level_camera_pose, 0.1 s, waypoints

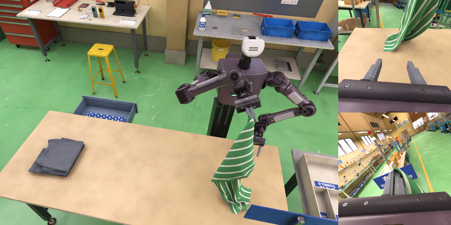R 379 741 681, 3 2 -100, -91 41 -2, 2. L 584 1300 884, -38 31 -87, -91 0 41, 57. Base. Camera 2217, 1 72 70, 100 -1 0
R595685420503502400409541498002 L646825471462531413409500541057 B500500500

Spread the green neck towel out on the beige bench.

R594674421503503400401512497000 B500501500
